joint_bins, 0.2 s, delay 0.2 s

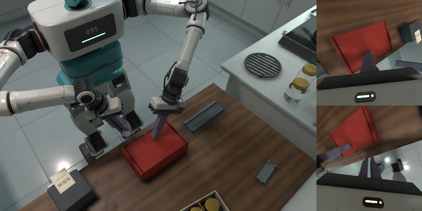R joints 98 42 -100 115 -88 63 104, 431 -73 125, 12 32 -94, -50 -80 -34, 9. L joints 102 29 -117 91 -64 43 38, 516 25 91, 9 -47 -88, -23 -87 44, 0. Torso joints 347. Base. Camera 942 -273 928, -50 37 -78, 60 80 0

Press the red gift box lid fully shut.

118 158 132 141 129 103 119 30 133 127 128 127 129 133 131 0 128 128 128 128
